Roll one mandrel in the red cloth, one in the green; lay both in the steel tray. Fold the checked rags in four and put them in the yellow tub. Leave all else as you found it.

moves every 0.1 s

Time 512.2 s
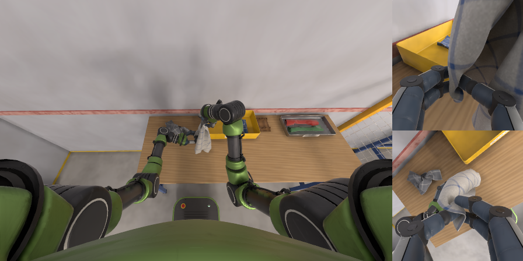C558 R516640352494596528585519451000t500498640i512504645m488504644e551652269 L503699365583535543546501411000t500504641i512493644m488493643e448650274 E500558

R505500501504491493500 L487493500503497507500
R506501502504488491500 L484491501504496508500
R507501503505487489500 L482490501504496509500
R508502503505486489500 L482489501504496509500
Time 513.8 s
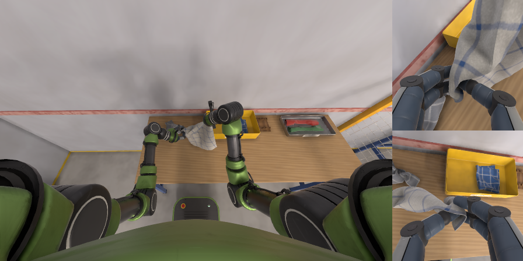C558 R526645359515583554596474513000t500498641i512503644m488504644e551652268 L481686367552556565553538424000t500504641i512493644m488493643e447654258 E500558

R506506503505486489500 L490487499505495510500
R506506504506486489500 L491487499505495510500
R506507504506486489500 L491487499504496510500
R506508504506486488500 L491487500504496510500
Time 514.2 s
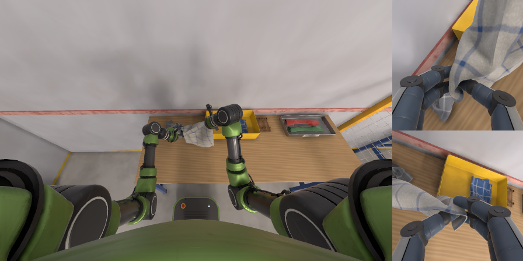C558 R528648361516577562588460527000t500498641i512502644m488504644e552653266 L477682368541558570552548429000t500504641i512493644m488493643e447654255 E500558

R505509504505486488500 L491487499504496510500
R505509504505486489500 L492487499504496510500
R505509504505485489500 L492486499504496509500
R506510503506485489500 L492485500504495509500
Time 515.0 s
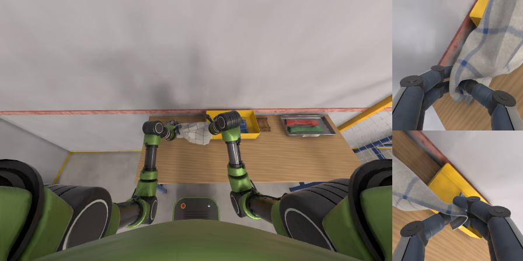C558 R531655365511564576560435546000t500498641i512502644m488504644e554654260 L471673368520558579545566440000t500504641i512493644m488493643e448655253 E500558

R505513504506486489500 L494486499504495510500
R504513504506486488500 L495485499504495510500
R504513504506486488500 L495484499505496510500
R504512504505486489500 L496485499504496509500
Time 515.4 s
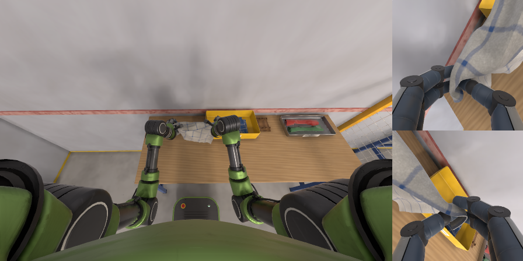C558 R533659367506557582542424550000t500498641i512502644m488504644e555654256 L469668368509556582540574445000t500504641i512493644m488493643e448655252 E500558

R504511504504488491500 L497487499504496508500
R503510503503490492500 L498489499503497507500
R502507502503493494500 L498491499502498505500
L499494498501499503500
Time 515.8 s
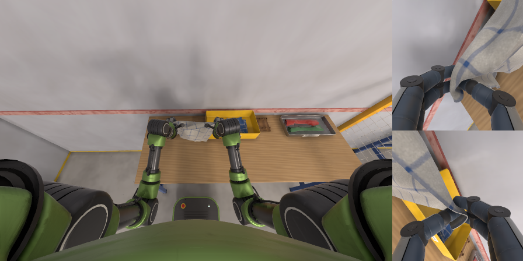C558 R534663368501554584527419551000t500498641i512502644m488504644e556655254 L468664368501554584535579449000t500504641i512493644m488493643e448655252 E500558

R501501499501498499500
hold
hold
hold
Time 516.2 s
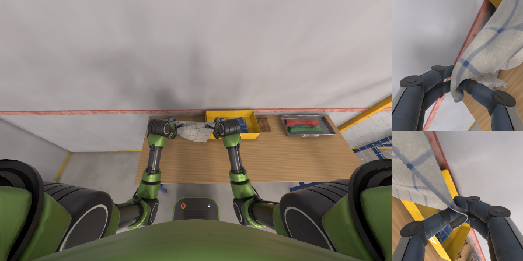C558 R534663368500553585526418551000t500498641i512502644m488504644e556655253 L467663368500553585534579450000t500504641i512493644m488493643e448655252 E500558

hold
hold
hold
hold
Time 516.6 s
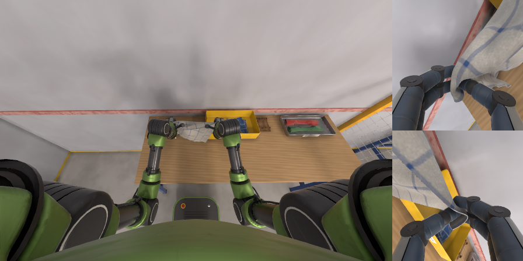C558 R534663368500553585526418551000t500498641i512502644m488504644e556655253 L467663368500553585534579450000t500504641i512493644m488493643e448655252 E500558

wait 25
Li500517491
hold
hold
hold
hold
hold
hold
hold
hold
hold
hold
hold
hold
hold
hold
hold
hold
R499504497 L500505499
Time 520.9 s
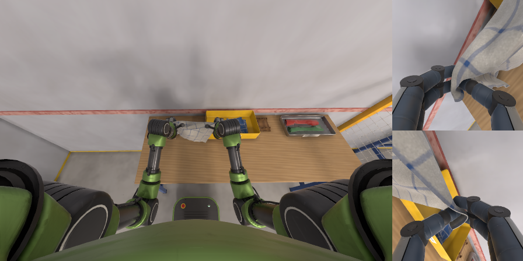C558 R534663368500553585526418551000t500498641i512502644m488504644e556655253 L467663368500553585534579450000t500504641i512493644m488493643e448655252 E500558

R498509495499500501500 L500512499499500500500
R498515492498501502500 L500521498497500500500
R498519489497502502500 L501527498496500500500
R499523486496501502500 L501532497496500500500
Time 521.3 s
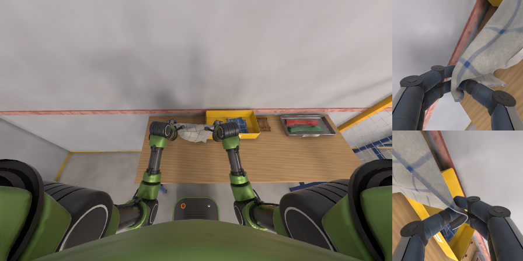C558 R533669366500555583528420553000t500498641i512502644m488504644e556655251 L468671368500556583534578447000t500504641i512493644m488493643e448655251 E500558

R499525483495501501500 L501535497495500500500
R500526480495501501500 L501535495494500500500
R500526478495501501500 L501533495494500500500
R501525477495501501500 L500531492494500500500
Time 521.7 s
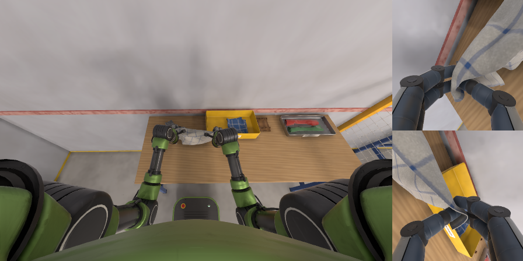C558 R533678359500560580530424557000t500498640i512502644m488504644e558655245 L468683367500562579534574442000t500504641i512493644m488493643e448655250 E500558

R501524476494500501500 L500530488494500500500
R501524475494500501500 L499528483494499499500
R500523474494500501500 L499527478494499499500
R500523473495501501500 L499526474494499499500
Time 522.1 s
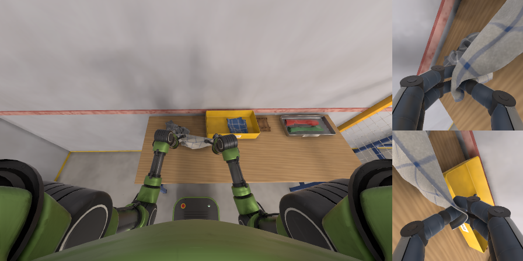C558 R533687351500566575531428562000t500498640i512502644m488504644e559655238 L468693361500567574535569437000t500504641i512493644m488493643e447655247 E500558

R500522473495501501500 L499525470494500499500
R501523472494501501500 L499524467493500500500
R501522473494501501500 L499523465493499500500
R501522473494501501500 L499522463494499500500
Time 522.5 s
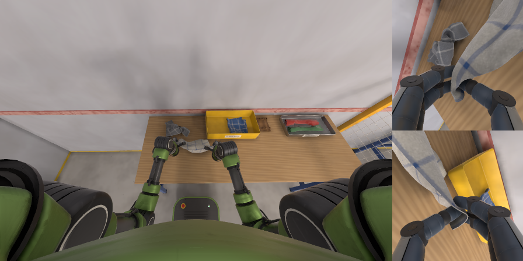C558 R533695342500570571533433567000t500498640i512502644m488504644e561654232 L467702350500573568536564432000t500504641i512493644m488493643e446655240 E500558

R500522473495501501500 L499522462494499499500
R500522473494500501500 L499521462494500499500
R500522472494500501500 L499520463493500499500
R500521473494501501500 L499519464493500499500
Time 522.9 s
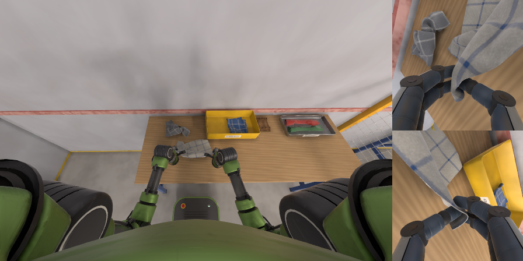C558 R533703333500575566534438571000t500498640i512502644m488504644e563653226 L467710337500578563537558428000t500504641i512493644m488493643e444654231 E500558

R500521473494501500500 L499518465493499500500
R500520473493501500500 L499517466494499500500
R500520472493500501500 L499516466494500500500
R500520472493501501500 L499516465494500500500
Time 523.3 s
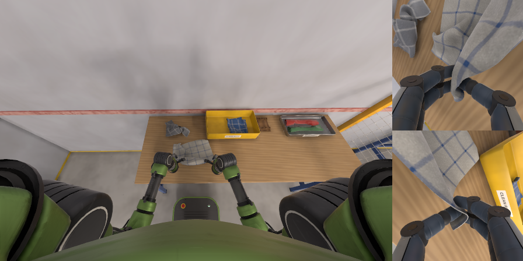C558 R533710323500580560535444575000t500498640i512502644m488504644e565651222 L467716326500582557538553424000t500504641i512493644m488493643e443652224 E500558

R500520471493501501500 L499515465493500500500
R500520472494501500500 L500514464493500500500
R500520472494500500500 L500514464493500500500
R500520472493500501500 L500514464493500500500
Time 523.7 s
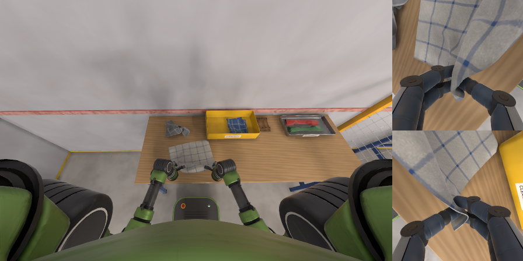C558 R534718314500584554536450579000t500498640i512502644m488504644e568650218 L467721313500587550538546420000t500504641i512493644m488493643e440650218 E500558

R500520473493501501500 L499514463493500500500
R500520472492501501500 L499514462492500500500
R500520472491500500500 L499513461492500500500
R500520472491500500500 L500513462491500500500
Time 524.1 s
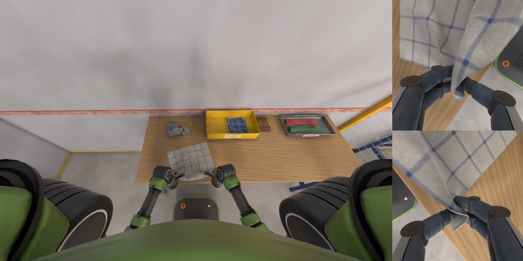C558 R533725304500589545537458583000t500498640i512502644m488504644e569649215 L466726300500591542538539416000t500504641i512493644m488493643e438648212 E500558

R500521473490500500500 L500514465491500500500
R501521478491500500500 L500517473491500500500
R501521483491500500500 L500519482493500499500
R500519489493500500500 L500519490495500499500
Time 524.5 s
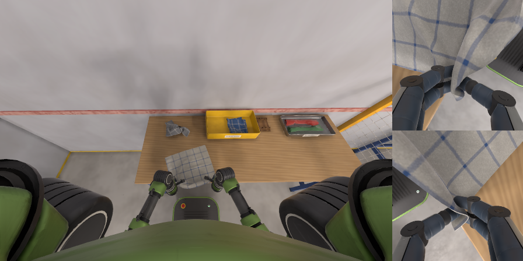C558 R534732297500593535537467587000t500498640i512502644m488504644e570649215 L467732291500594533538530413000t500503641i512493644m488493643e436647210 E500558

R500516493495500500500 L500517495496500500500
R500510497 L500512498
hold
Li500518491
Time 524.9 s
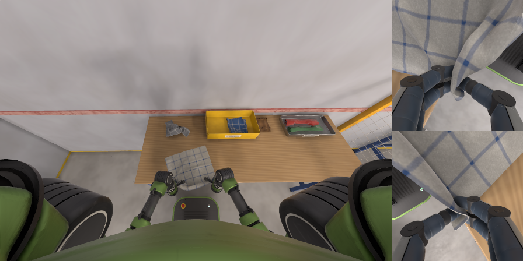C558 R534736295500595533537470588000t500498640i512503644m488504644e569649216 L467736290500595530538528412000t500503641i512493644m488493643e437648211 E500558

hold
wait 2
Lm500517492
R500500501 L500500501
hold
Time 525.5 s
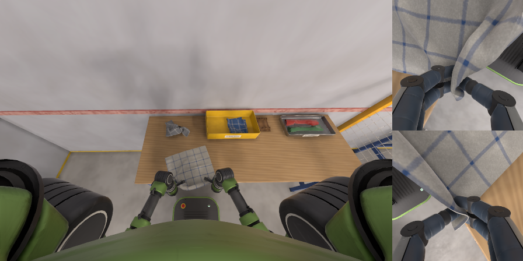C558 R534736295500595533537470588000t500498640i512503644m488504644e569649216 L467736290500595530538528412000t500504641i512493644m488494643e437648211 E500558

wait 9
Rt500516491i500486492m500484492 Lt500485492i500514493m500513495
Rt500507498i500495497m500493497 Lt500490495i500510495m500508497
Rt500492503i500507501m500505501 Lt500492496i500508496m500507497
R500499500t500487505i500511502m500509502 L500499500t500499500i500502499m500501500
Rt500481505i500514502m500513502 Lt500510503i500493501m500492502
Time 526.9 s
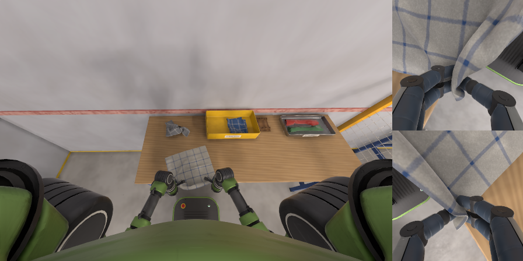C558 R534736295500595533537470588000t500493643i512508645m488508645e569649217 L467736290500595530538528412000t500504641i512493645m488493644e437648212 E500558

R500498500t500485504i500512502 L500498500t500514504i500491502m500490503
Rt500491501i500508501m500508501 Lt500518504i500487502m500487503
R500498500t500497500i500504500m500504500 Lt500510502i500491501m500492501
Rt500497500i500504500m500505500 L501498500t500508500i500492500m500493500
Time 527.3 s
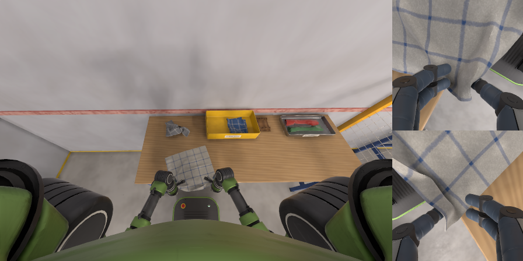C558 R534735296500595533537470588024t500479646i512520647m488519647e569649217 L467736290500595530538528412023t500521646i512481647m488481647e437648212 E500558

Rt500497500 Lt500503500
R500499499t500495500i500506500m500506500 L500498500t500505500i500494500m500494500
R500498499 Li500496500
R500495500500501500500t500496500i500504500m500504500 L500496500t500504500i500496500m500495500
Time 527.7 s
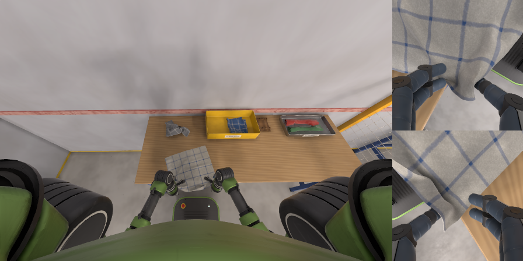C558 R534735295500595533537470588033t500474646i512525647m488525647e569649216 L467735290500595530538528412033t500526646i512475647m488476647e437648211 E500558

R502491500500502501500 L499491500500498499500m500497500
R504485501499504502500t500496500i500504500m500504500 L498485501500496498500t500504500i500496500m500496500
R505478502499506502500 L497479502500493498500i500497500
R506475505498509503500t500495500i500505500m500505500 L496475504499491497500t500505500i500495500m500495500
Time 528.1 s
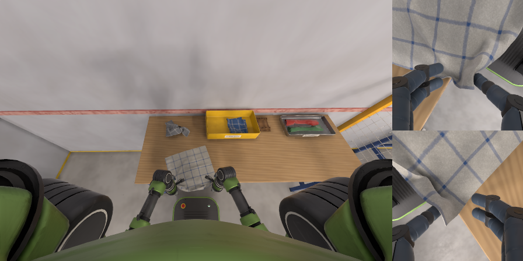C558 R535730296500595532541471587041t500470646i512528647m488528647e568649215 L466731291500595530542527413041t500530646i512471647m488471647e437647210 E500558

R506474507498510503500 L494473506499490497500
R505478509497511503500t500495500i500506500m500506500 L491477509498489497500t500505500i500495500m500495500
R503484512497513503500 L490483511498487497500t500504500i500496500m500496500
R501489516496514503500t500494500i500506500m500506500 L488489513497486497500t500506500i500494500m500494500
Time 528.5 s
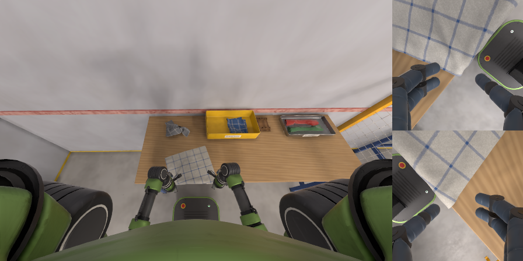C558 R536722299500596529553475581051t500465646i512534647m488534647e565649215 L463723293500596528554524419051t500535646i512467647m488467647e441647209 E500558

R500492521496515504500 L486492516496485497500
R500494527496516504500t500494500i500506500m500506500 L484494519495484496500t500506500i500494500m500494500
R500495531495516503500 L481495522495484496500
R499496535495516503500t500494500i500506500m500506500 L480495524495484497500t500506500i500494500m500494500
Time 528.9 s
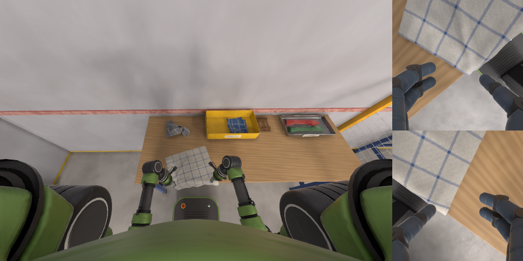C558 R536720307501597524568482571063t500459646i512540647m488540647e561652222 L458720300500597523569517430063t500541646i512461647m488461647e448649214 E500558

R498497538495516503500 L478496525495484497500t500504500
R498498540496516504500t500494500i500506500m500506500 L478497526495484497500t500505500i500494500m500494500
R498498542496516504500 L478498528496484497500
R499498542496516503500t500495500i500506500m500505500 L479498528496484497500t500506500i500494500m500494500
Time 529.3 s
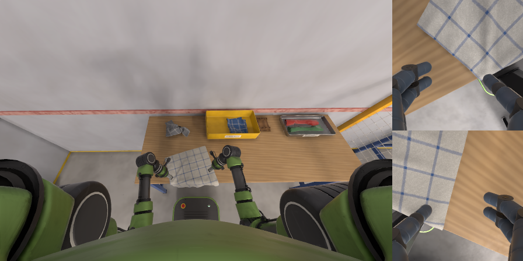C558 R536719320501598518581489557075t500453646i512545647m488545647e559654235 L451719308500598517582510443074t500546646i512455647m488455647e451652224 E500558

R499499543495516502500 L479499529495484498500t500504500i500496500m500496500
R498502543495517502500t500495500i500505500m500505500 L480502529495483499500t500506500i500494500m500495500
R496507544495518501500 L481507531495482500500i500496500m500496500
R495512546495518500500t500494500i500505500m500506500 L482513532495482501500t500506500i500495500m500494500
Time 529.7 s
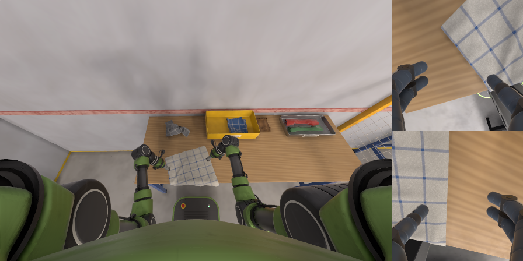C558 R535720334501599512590494542084t500449646i512550647m488550647e557655251 L444720317499599512591506458084t500551646i512450647m488450647e450654236 E500558

R494517547495518499500 L482518535495482501500t500504500i500496500m500496500
R494520548495517499500t500495499i500505499m500505499 L483521534495483501500t500505500i500495500m500495500
R494522546496516499500 L484522534495483501500
R495520540497514499500t500497500i500504500m500504500 L486520529496486501500t500503500i500497500m500496500
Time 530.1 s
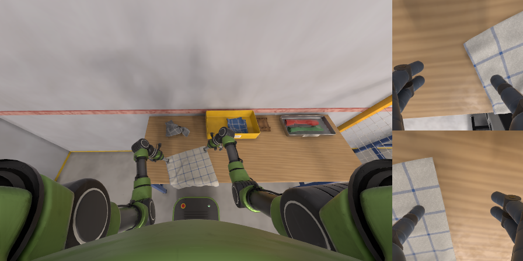C558 R533727352504600503598495520095t500443645i512555647m488555647e556652269 L437727330496600504598504481096t500557646i512444647m488444647e446655250 E500558

R496517532498511499500t500498500 L489516523497489501500i500498500
R497511521499508499500 L493511515499493501500
L497505507500496501500
R500501502500502500500
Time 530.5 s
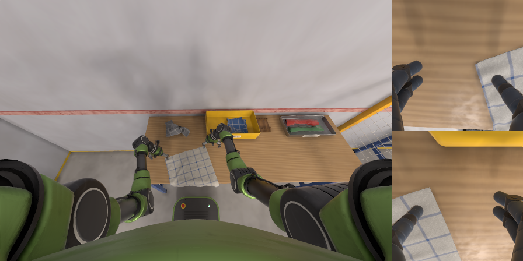C558 R532732360506600500599494509100t500441646i512558647m488558647e554648280 L434732337495600500599505491100t500559646i512443647m488442647e444654257 E500558

hold
hold
hold
hold
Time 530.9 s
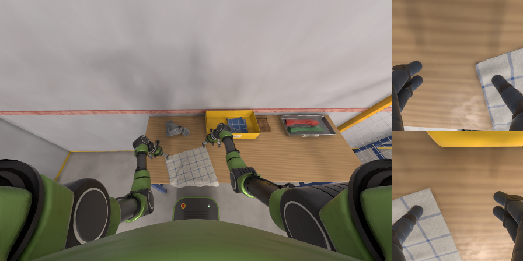C558 R532732361506600500599494509100t500441645i512558647m488558647e554648281 L434732337495600501599505491100t500559646i512443647m488442647e444654258 E500558

hold
R500501499502500500500 L500502499
R500504497504501501500 L500504499502500499500
R500508496507502501500 L500508498503500499500
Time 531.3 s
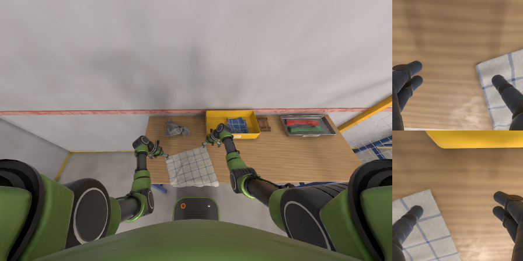C558 R532733361506600502599494509100t500441645i512558647m488558647e554649279 L434733337495600501599505491100t500559646i512443647m488442647e444654257 E500558

R500511496509502501500 L500510498504500500500
R500512495510502500500 L500512498505500500500
R500512495510502500500 L500512498505500500500
R501510495509503500500 L500510498504500500500
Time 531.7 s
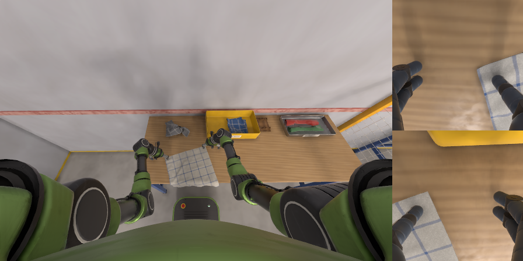C558 R532737360505599512600494506100t500441645i512558647m488558647e555651273 L434737337496600506600505492100t500559646i512443647m488442647e444654256 E500558

R501507497508502501500 L500508499503500500500
R502505498 L501505502
R503503500 L502503504
R505503502 L503503509
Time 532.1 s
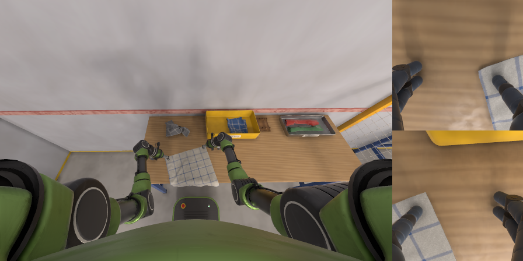C558 R532738360504598519600495503101t500440645i512558647m488558647e555652270 L434738338496600509600504491100t500559646i512443647m488442647e444654257 E500558

R506503504 L503502513
R508502505 L503502516
R508502505t500503501 L504502517t500499500
R509501506t500504501 L505502518
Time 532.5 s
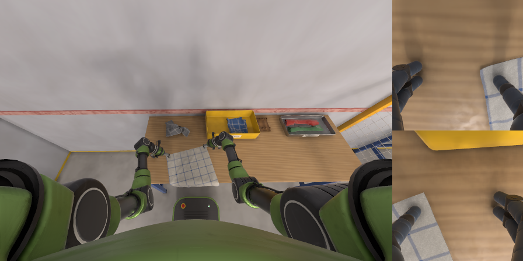C558 R534739362503598519600496504103t500438645i512558647m488558647e556651272 L435739343497600508600504491101t500560645i512442647m488442647e443654262 E500558

R509501506 L505502517
R509501506t500505502 L505501518
R509502506 L505501518t500498501
R509502505t500505501 L505501519
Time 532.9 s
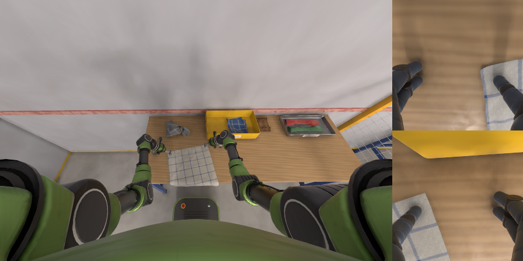C558 R537738364503598519600496504102t500439645i512558647m488558647e556651274 L437739349497600508600504491101t500560645i512442647m488442647e442652267 E500558

R509502505t500506501 L505501518t500497501
R509502505 L505502519
R509502506t500506501 L505502518
R509502506 L506502519
